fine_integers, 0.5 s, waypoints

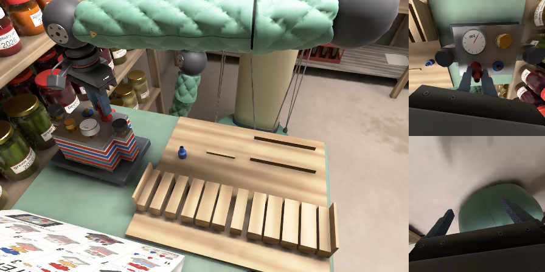R 267 -297 198, -36 34 -87, -87 -46 18, 110. L 750 -260 1001, 0 0 -100, -19 -98 0, 22. Base. Camera 1115 158 1441, -62 -25 -74, -37 93 -1
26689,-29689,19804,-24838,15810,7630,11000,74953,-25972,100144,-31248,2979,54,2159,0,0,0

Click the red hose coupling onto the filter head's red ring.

26694,-29705,19769,-24896,15937,7613,11000,74958,-25799,100145,-31249,3006,27,0,2,6,10
